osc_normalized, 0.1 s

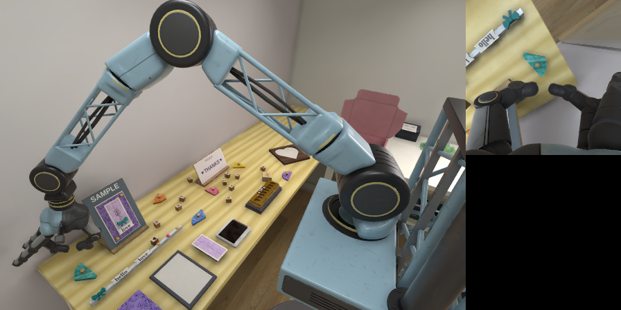R 763 328 99, 8 8 -99, 69 71 11, 17, tips 0 -21 158, 30 125 157, 0 19 160, -30 120 161. Camera 113 572 765, 39 -76 -52, -88 -47 3

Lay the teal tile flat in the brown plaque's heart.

[-0.009, 0.002, -0.028, 0.000, 0.000, 0.000, 0.78, 0.000, 0.000, 0.000, 0.000, 0.000, 0.000, 0.000, 0.000, 0.000, 0.000, 0.000, 0.000]
